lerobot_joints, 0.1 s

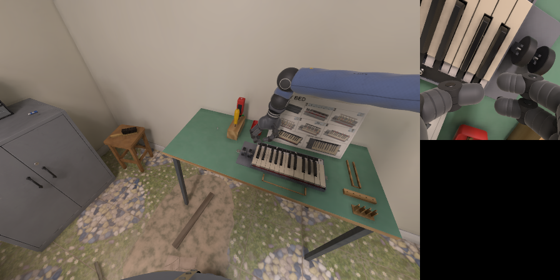R joints 96 34 -103 96 -74 4 51, 808 -153 96, 4 9 -99, -19 98 8, 12, tips 0 -18 158, 15 17 160, -15 16 160. Torso joints 687. Base. Camera 132 3 705, 71 14 -69, 19 -98 -1
{"j1.pos": 95.7, "j2.pos": 34.5, "j3.pos": -103.2, "j4.pos": 96.4, "j5.pos": -74.0, "j6.pos": 3.7, "j7.pos": 51.1, "grip.pos": 8, "thumb_x.pos": 0.0, "thumb_y.pos": -17.8, "thumb_z.pos": 158.3, "index_x.pos": 15.2, "index_y.pos": 16.7, "index_z.pos": 160.2, "middle_x.pos": -15.2, "middle_y.pos": 16.4, "middle_z.pos": 159.7, "t1.pos": 687.2, "forward.pos": 0.0, "left.pos": 0.0, "turn_left.pos": 0.0}

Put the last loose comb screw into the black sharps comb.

{"j1.pos": 97.4, "j2.pos": 26.3, "j3.pos": -106.5, "j4.pos": 92.6, "j5.pos": -75.9, "j6.pos": 5.4, "j7.pos": 64.1, "grip.pos": 8, "thumb_x.pos": 0.0, "thumb_y.pos": -17.9, "thumb_z.pos": 158.3, "index_x.pos": 15.2, "index_y.pos": 16.3, "index_z.pos": 160.0, "middle_x.pos": -15.2, "middle_y.pos": 16.2, "middle_z.pos": 159.6, "t1.pos": 686.4, "forward.pos": 0.0, "left.pos": 0.0, "turn_left.pos": 0.0}
